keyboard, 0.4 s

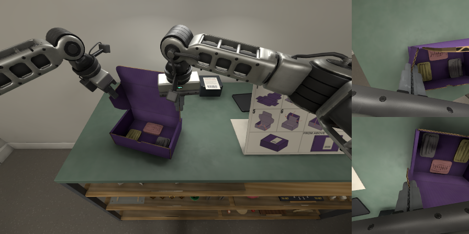R 11 322 360, 4 99 13, -100 5 -6, 2. L -229 323 428, 17 94 30, 80 5 -60, 2. Base. Head 0 46. Camera 511, 0 72 70, 100 0 0

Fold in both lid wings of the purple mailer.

R> a12 f1 s1 i2 e15 j2 x1 L> d11 f2 s7 q15 l2 x2
